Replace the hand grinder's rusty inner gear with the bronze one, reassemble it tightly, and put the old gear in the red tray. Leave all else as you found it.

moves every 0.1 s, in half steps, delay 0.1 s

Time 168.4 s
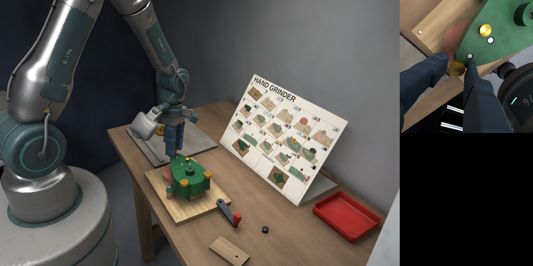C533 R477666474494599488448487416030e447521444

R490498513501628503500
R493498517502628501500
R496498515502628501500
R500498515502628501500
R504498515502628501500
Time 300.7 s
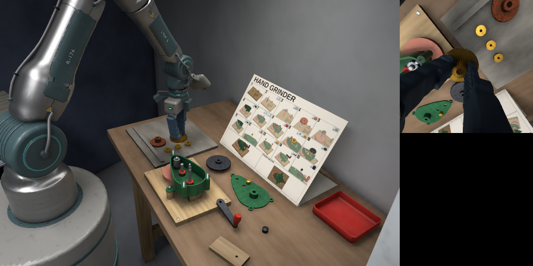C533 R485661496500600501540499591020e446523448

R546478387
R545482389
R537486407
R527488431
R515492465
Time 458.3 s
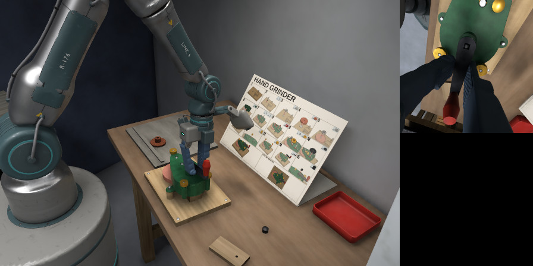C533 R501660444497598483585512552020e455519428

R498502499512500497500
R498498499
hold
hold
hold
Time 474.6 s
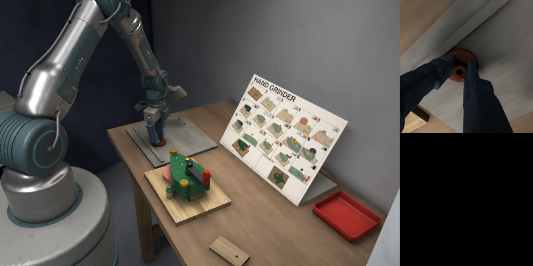C533 R461686526500600500540500592020e439543475

hold
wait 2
R500486496
R506468492498498499500
R539454465498486499500
R575452432496474498500
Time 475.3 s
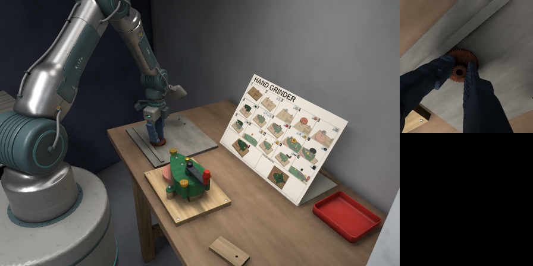C533 R462684526500600500540500592020e439542474

R597456411496468500500
R599456410494468499500
R599456412494468498500
R599456412493468497500
R599458410493468497500
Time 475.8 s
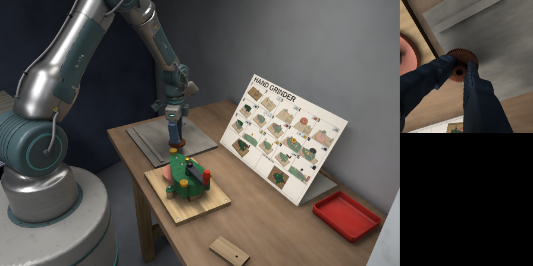C533 R483673507501600497515503599020e449533460

R599458410493466495500
R599458410495466496500
R599456412495468496500
R599458412493468495500
R599458412493468495500
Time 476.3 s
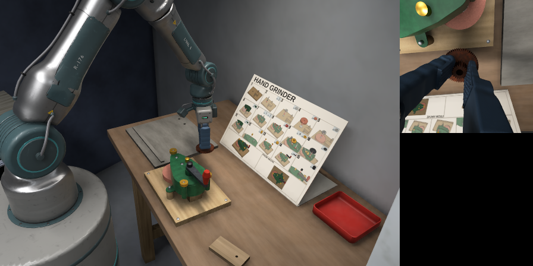C533 R508664485505600494486506599020e457528446

R601460412494468493500
R602462415496468494500
R602470415496466494500
R605476417496466494500
R606484419496466494500
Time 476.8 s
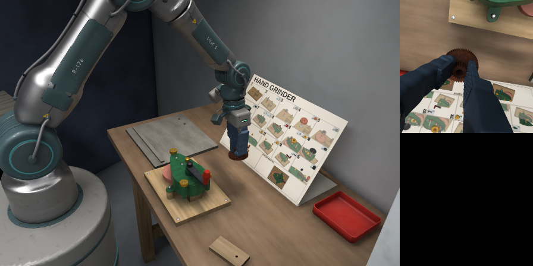C533 R533655463510599494459510591020e464527433

R608490420496468494500
R610496421496468494500
R612500422497466492500
R611500424497466492500
R611500424497466492500
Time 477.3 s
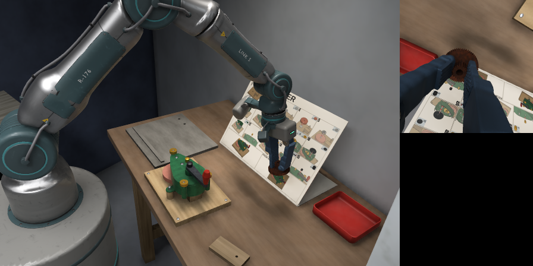C533 R560654443515599495435514575020e477534423

R610500425497468492500
R609506429499468491500
R603520448499470491500
R594536468499474493500
R584556497499480493500
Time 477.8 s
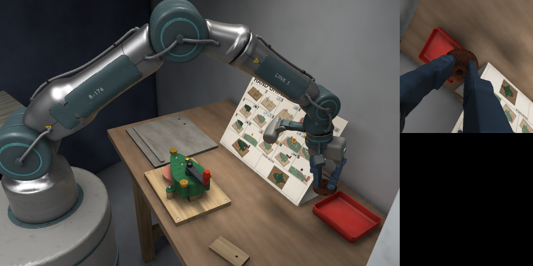C533 R587657425521598500417518553020e491548413

R574568514501484494500
R557564520500488496500
R540548517500490496500
R519522510
hold
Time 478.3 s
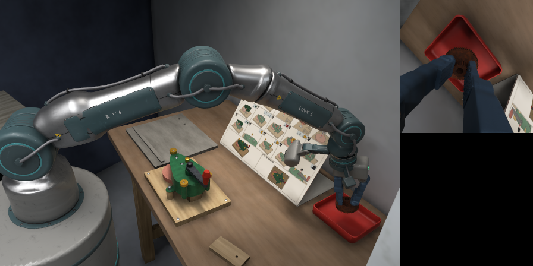C533 R605672426523597502411520541020e502571413

R497494503
R497496503
hold
hold
R498534499
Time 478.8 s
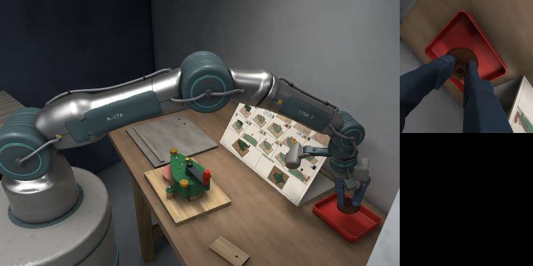C533 R606673427524597503411521541020e503573414

R496570498
R496578498
R498546499
R496514500
R494506499
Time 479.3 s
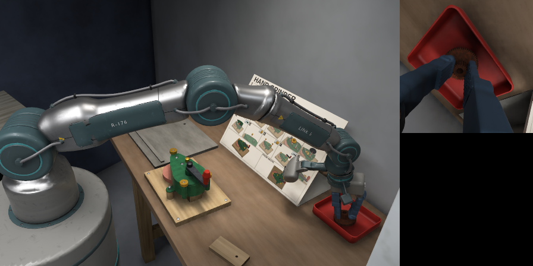C533 R606686427524597503411521541020e505581414

hold
hold
R494508499500500500510
hold
hold
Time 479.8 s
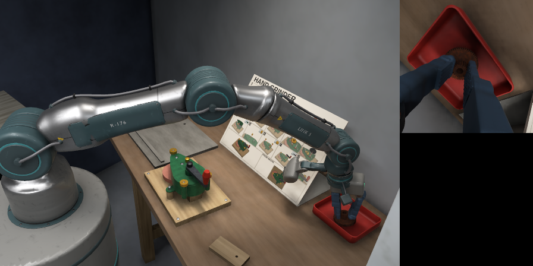C533 R606686427524597503411521541021e505581414

hold
R496482500
R494456499
R489424500
R484398497
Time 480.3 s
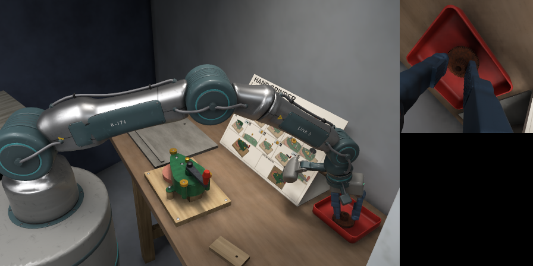C533 R606684427524597503411521541030e505579414

R467394495500500500514
R443402491
R431424488499500502520
R437440488
R456464490
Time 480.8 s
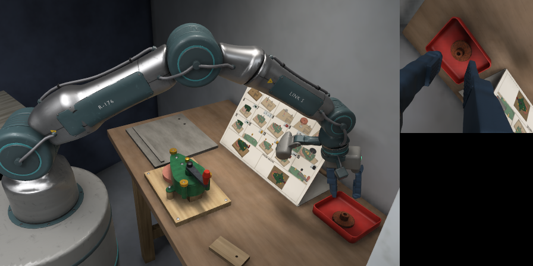C533 R596661426525597503411522541050e495555413

R478482495
hold
hold
hold
hold
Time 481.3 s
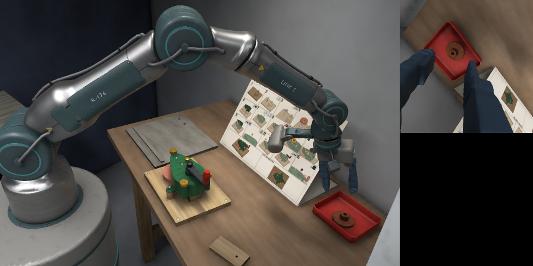C533 R591657425524597503411521541050e492549412

hold
hold
hold
hold
hold
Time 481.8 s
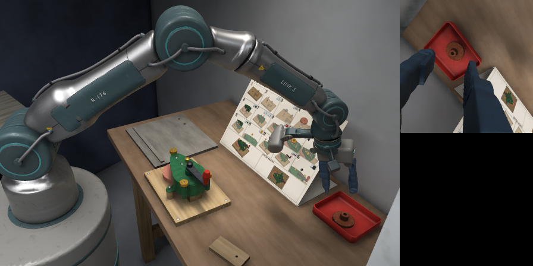C533 R591657425524597503411521541050e492549412

hold
hold
hold
hold
hold
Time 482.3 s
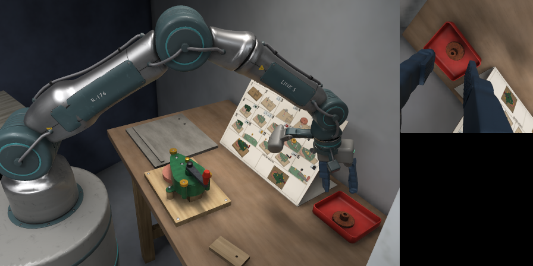C533 R591657425524597503411521541050e492549412

done
